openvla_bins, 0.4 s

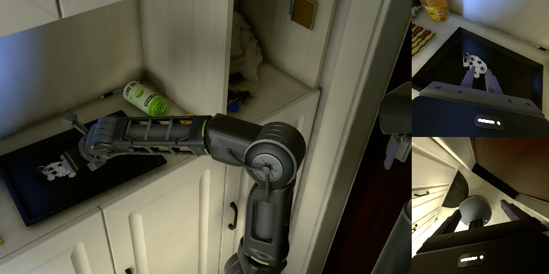R 535 74 1181, -2 74 67, 99 9 -7, 110. L -330 58 1128, -54 23 81, 66 -49 57, 29. Camera 1985, 2 -74 -67

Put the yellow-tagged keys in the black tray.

128 128 128 128 128 128 255 200 118 128 126 129 125 93
